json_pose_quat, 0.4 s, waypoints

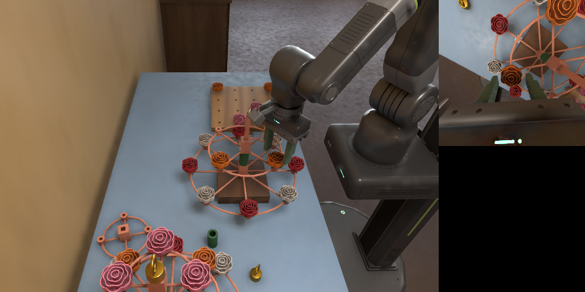R 397 120 201, 0 0 -100, 62 -79 0, 52. Base. Camera 571 662 727, -4 -73 -68, -100 4 2
{"arm": {"position": [0.397, 0.120, 0.201], "rotation": [0.001, -0.945, -0.326, 0.002], "gripper": 0.052}, "base": [0.000, 0.000, 0.000]}

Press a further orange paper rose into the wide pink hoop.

{"arm": {"position": [0.384, 0.042, 0.217]}}
